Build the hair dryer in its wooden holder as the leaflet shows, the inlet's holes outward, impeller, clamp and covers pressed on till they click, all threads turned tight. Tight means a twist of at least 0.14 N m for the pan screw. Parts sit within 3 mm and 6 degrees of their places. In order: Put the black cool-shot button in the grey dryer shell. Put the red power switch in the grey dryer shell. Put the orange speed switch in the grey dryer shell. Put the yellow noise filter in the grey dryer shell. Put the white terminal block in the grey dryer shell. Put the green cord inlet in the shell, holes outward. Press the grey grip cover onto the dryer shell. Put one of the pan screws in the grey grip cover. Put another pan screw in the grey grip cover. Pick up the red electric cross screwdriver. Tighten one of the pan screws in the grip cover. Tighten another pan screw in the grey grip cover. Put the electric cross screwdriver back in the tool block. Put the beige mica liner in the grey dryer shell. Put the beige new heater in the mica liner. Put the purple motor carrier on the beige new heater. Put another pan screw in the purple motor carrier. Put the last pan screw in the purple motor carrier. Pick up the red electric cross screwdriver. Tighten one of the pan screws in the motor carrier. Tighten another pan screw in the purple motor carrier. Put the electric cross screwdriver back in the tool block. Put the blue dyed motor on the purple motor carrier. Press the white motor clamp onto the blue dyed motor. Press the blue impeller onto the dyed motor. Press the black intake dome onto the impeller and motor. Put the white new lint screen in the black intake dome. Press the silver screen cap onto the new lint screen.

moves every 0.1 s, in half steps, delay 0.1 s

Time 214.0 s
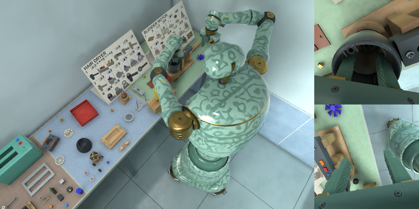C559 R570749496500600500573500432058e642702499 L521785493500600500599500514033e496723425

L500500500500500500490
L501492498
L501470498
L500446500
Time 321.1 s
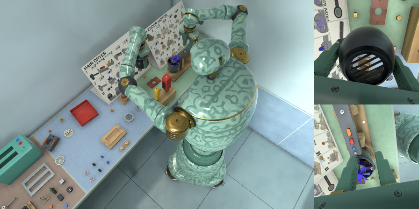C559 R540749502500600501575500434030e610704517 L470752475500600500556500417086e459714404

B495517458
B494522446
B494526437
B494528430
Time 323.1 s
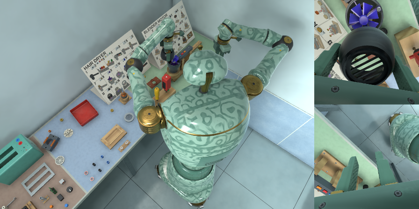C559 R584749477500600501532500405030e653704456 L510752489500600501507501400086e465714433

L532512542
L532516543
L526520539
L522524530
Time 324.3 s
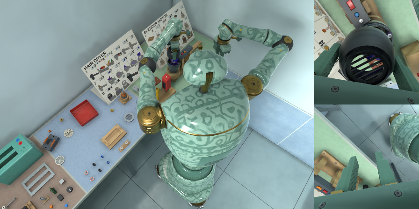C559 R584749477500600501532500405030e653705456 L520759496500600501506501400086e482716436

L505538483
L501544494
L500536498
L500524498
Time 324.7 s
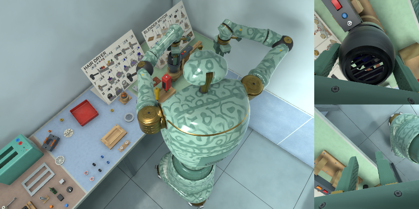C559 R584749477500600501532500405030e653705456 L521768493500600500506500400087e478722435

L500518498
L500516500
L500510500
hold
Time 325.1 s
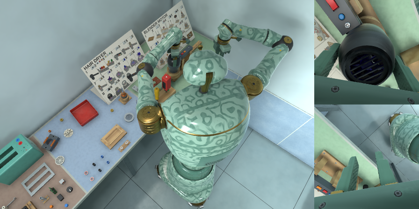C559 R584749477500600501532501405030e653704456 L521772493500600500506500400087e478725435

hold
L500502498500500500513
L500500498
hold
L500492500
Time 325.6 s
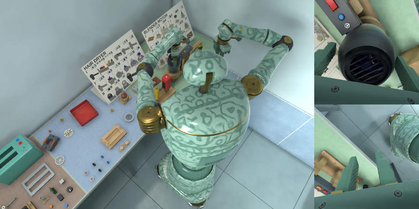C559 R584749477500600501532500405030e653705456 L521772493500600500506500400100e478725435

L500472500
L500452500
L500442498
L500444498
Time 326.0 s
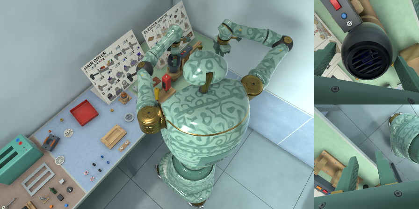C559 R584749477500600501532500405030e653704456 L521767493500600500506500400100e478722435

L500466498
L500488498
hold
hold
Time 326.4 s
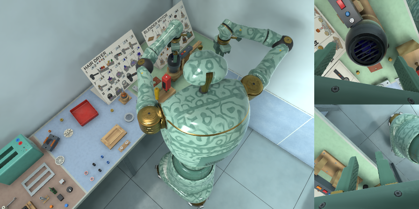C559 R584749477500600501532500405030e653704456 L521759493500600500505500400100e478717435

L500498500500500500460
L500498500500500500460
L500498498500500500462
L500500498
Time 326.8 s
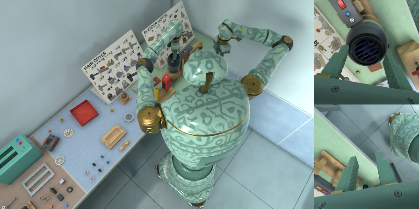C559 R584749477500600501532500405030e653704456 L521759493500600500506500400048e478717435

hold
hold
L500504500
L500512500
L500514498
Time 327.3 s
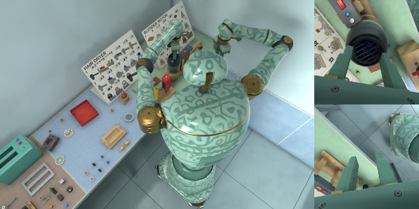C559 R584749477500600501532501405030e653704456 L521760493500600500506500400047e478717435

hold
hold
L500512498
L500518498
L498526500
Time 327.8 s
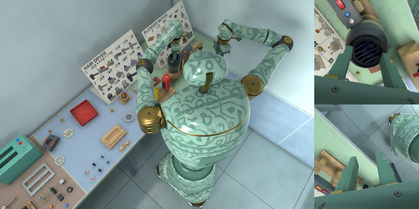C559 R584749477500600501532501405030e653704456 L521761493500600501506501400047e478718435

L498530500
L500530498
L500528498
L500516498
L500504498
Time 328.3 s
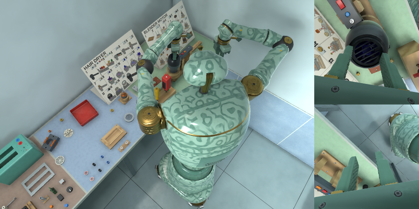C559 R584749477500600501532501405030e653705456 L521761493500600501506501400047e478719435

L500502498
L500502498
hold
hold
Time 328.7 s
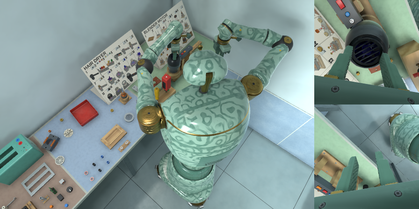C559 R584749477500600501532501405030e653705456 L521761493500600500506500400047e478718435

L495482493500500500518
L488466486
L472468475
L459482463
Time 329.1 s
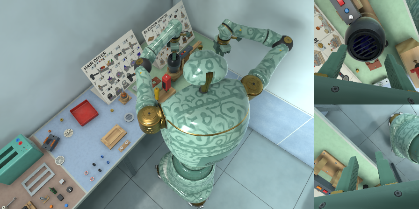C559 R584749477500600501532501405030e653704456 L519756491500600501505501400065e476717435

L452492458498498500500
L450498456
L445504449498498502500
L436506441498496500500
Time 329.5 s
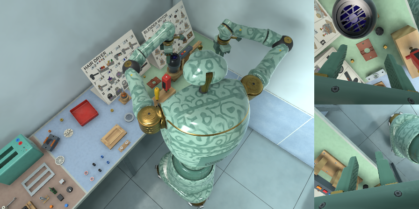C559 R584749477500600501532500405030e653704456 L509755482500600500506500400065e461716432

L422508429498496500500
L410510417498496500500e397512435
L405510412498496500500e399514423
L403510412498496500500e404510414
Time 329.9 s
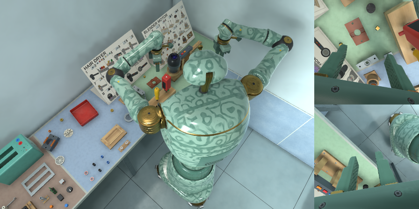C559 R584749477500600501532500405030e653704455 L491757467500600501509501400065e441717421

L403510412498496500500e413508407
L405510412498496500500e423508401
L405510412498496502500e430508392
L403510412498496502500
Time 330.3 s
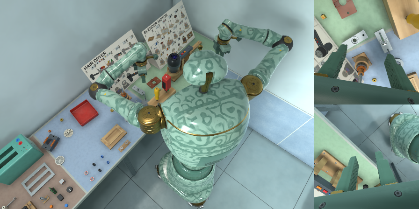C559 R584749477500600500532500405030e653705456 L471759449500600501512501401065e422720401

L403510412498496500500
L403510412498496500500
L405510412498496500500
L405510412498496502500
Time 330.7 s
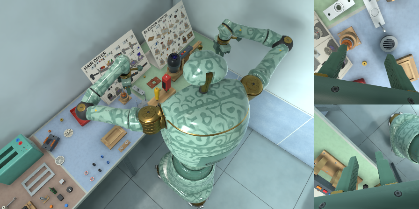C559 R584749477500600501532500405030e653705456 L450761430500600501515501401065e411720374

L403510412498496502500
L402508414498496500500
L404508414500496500500
L404508414500496500500
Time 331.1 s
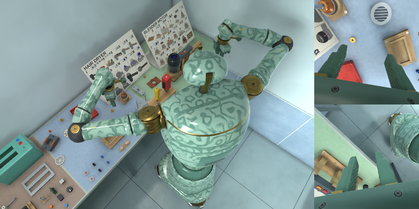C559 R584749477500600501532500405030e653705456 L429763412500600500518500402065e410716345

L405508412500496500500
L406510414500496502500
L406510414500496502500
L406508414500496500500e533486445
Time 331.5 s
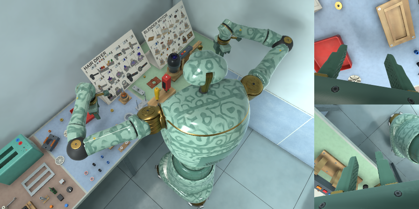C559 R584749477500600501532501405030e653705456 L408765394500600500521500402065e417706323

L404508414500496500500e527496456
L404510414500496502500e521500467
L406510414500496502500e516502478
L406508416498496502500e510506485
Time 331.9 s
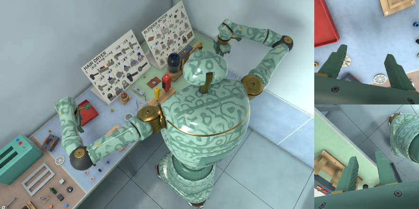C559 R584749477500600501532501405030e653704455 L387768375500600501524501403065e423704313

L406508416498496500500
L404510416
L406512416500498502500
L407516420500496502500
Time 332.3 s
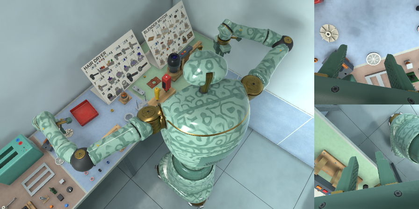C559 R584749477500600501532501405030e653704456 L366770357501600500527500404065e424706312

L416534428500496502500
L430558442
L453578462
L475588482
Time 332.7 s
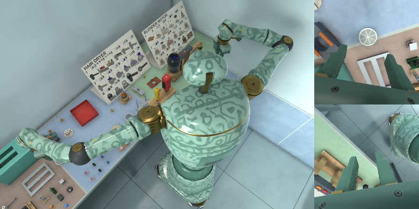C559 R584749477500600501532501405030e653705456 L350779342501600501529500404065e419710319

L488580496500498502500
L496562501
L498534502500500502500
L500510502
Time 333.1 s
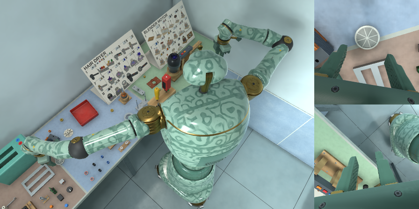C559 R584749477500600501532501405030e653705456 L348795340500600500530500405065e415715327

hold
hold
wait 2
L502500502
hold
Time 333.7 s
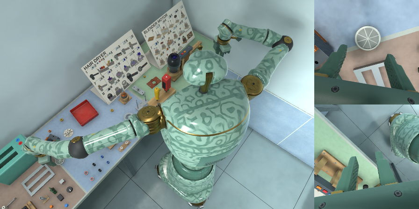C559 R584749477500600501532501405030e653704456 L348795340500600500530500404065e415715327

hold
L500500500
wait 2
L504516501
L508532501
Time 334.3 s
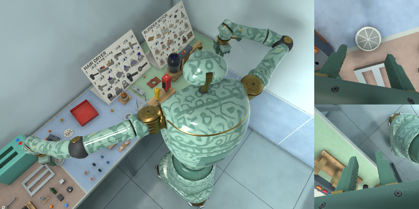C559 R584749477500600501532501405030e653704456 L348796341500600500530500405065e415715327

L512540504
L512540504
L508536501
L504526501
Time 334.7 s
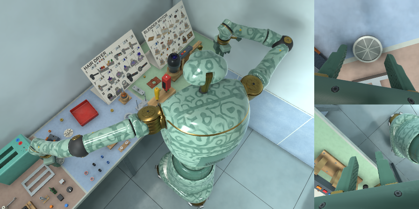C559 R584749477500600501532501405030e653704456 L350804341500600500530500404065e414716329

L502514500
hold
hold
hold
hold
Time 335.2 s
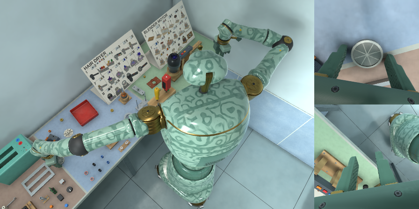C559 R584749477500600501532501405030e653704456 L350807341500600500530500404065e413717331

L500500500498500500479
hold
L500500500500500500500
hold
L500496500500500500491
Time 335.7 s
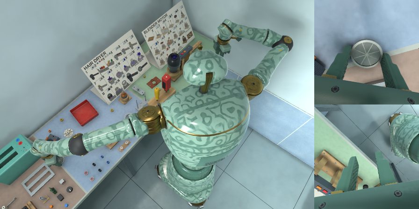C559 R584749477500600501532501405030e653704456 L350807341500600500530500404051e413717331

L500482500
L502462500
L502432500
L504408501
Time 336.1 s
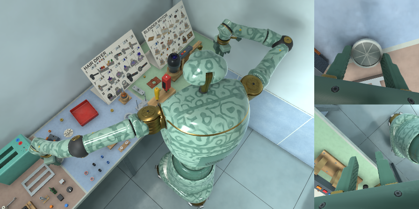C559 R584749477500600501532500405030e653704456 L350802342500600499530499404051e414716329

L517394511e525480447
L530392525
L554412545500502498500
L575440565500504498500
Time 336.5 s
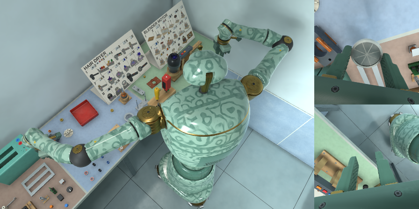C559 R584749477500600501532501405030e653704456 L355779345499600500530500404051e420711318

L587464577
L594480582500502498500
L596488584501504496500e507488493
L596488584e500496502
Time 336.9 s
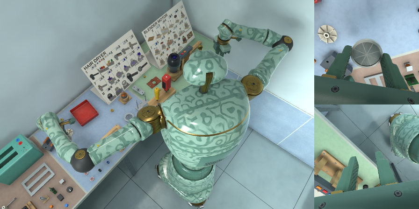C559 R584749477500600501532500405030e653704456 L373772361498600499527500404051e425705311

L596488584e495496507
L596488584500504498500e487496518
L596488584e482498525
L596488584500504498500e476504535
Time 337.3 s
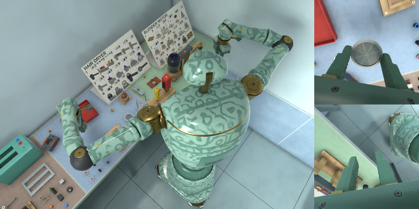C559 R584749477500600501532501405030e653704456 L393769379498600500525500403051e424704313

L596488584e470512546
L596488584501504496500e464520559
L596488584e462528573
L596486582500504498500
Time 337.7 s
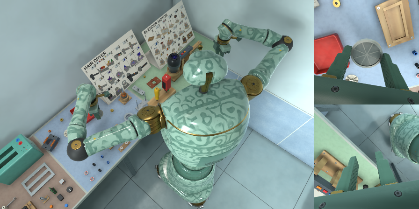C559 R584749477500600501532501405030e653705456 L413766397499600500523500403051e417706322

L594488582
L592486582500502500500
L594486582500502500500e480544626
L594486582500504500500
